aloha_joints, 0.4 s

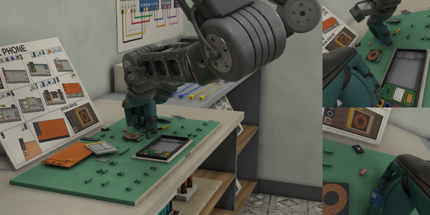R joints -46 14 -16 118 -38 -51 73, 232 -229 6, 3 5 -100, 85 -52 0, 20, tips 16 22 106, 17 71 108, 6 43 74, -10 40 66. L joints -44 11 -39 122 -5 -46 -11, 136 -39 65, -10 -10 -99, -70 72 0, 0, tips 21 -44 81, 17 -47 124, 6 -43 75, -10 -40 66. Torso joints 534. Base. Camera -336 1023 419, 37 -90 -24, -93 -38 -1
[-0.765, 0.193, -0.682, 2.132, -0.080, -0.795, -0.187, 0.00, 0.021, -0.044, 0.081, 0.017, -0.047, 0.124, 0.006, -0.043, 0.075, -0.010, -0.040, 0.066, -0.802, 0.251, -0.285, 2.064, -0.671, -0.884, 1.278, 0.20, 0.016, 0.022, 0.106, 0.017, 0.071, 0.108, 0.006, 0.043, 0.074, -0.010, 0.040, 0.066, 0.534, 0.000, 0.000, 0.000]

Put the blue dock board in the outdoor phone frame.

[-0.767, 0.194, -0.681, 2.134, -0.080, -0.795, -0.187, 0.00, 0.021, -0.044, 0.081, 0.017, -0.048, 0.125, 0.006, -0.043, 0.075, -0.010, -0.040, 0.066, -0.803, 0.242, -0.288, 2.049, -0.694, -0.876, 1.290, 0.13, 0.017, 0.027, 0.106, 0.017, 0.066, 0.108, 0.006, 0.043, 0.074, -0.010, 0.040, 0.066, 0.533, 0.000, 0.000, 0.000]
